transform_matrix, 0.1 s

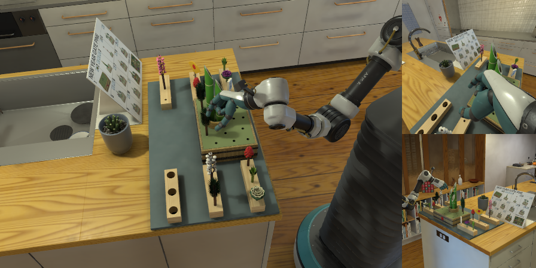R 596 -335 263, 64 -9 -76, -15 -99 0, 34, tips 15 13 124, 15 81 125, 6 44 74, -10 40 66, -21 39 60. Base. Camera 994 333 1054, -31 -60 -74, -85 52 -6
matrix: 0.752 -0.147 0.643 0.596 -0.114 -0.989 -0.092 -0.335 0.649 -0.004 -0.760 0.263; gripper: 0.034; thumb: 0.015 0.013 0.124; index: 0.015 0.081 0.125; middle: 0.006 0.044 0.074; ring: -0.010 0.040 0.066; little: -0.021 0.039 0.060
base: 0.000 0.000 0.000

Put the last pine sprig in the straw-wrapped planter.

matrix: 0.798 0.019 0.603 0.605 0.011 -1.000 0.016 -0.320 0.603 -0.006 -0.798 0.264; thumb: 0.015 0.012 0.124; index: 0.015 0.080 0.125; middle: 0.006 0.044 0.073; little: -0.021 0.039 0.059
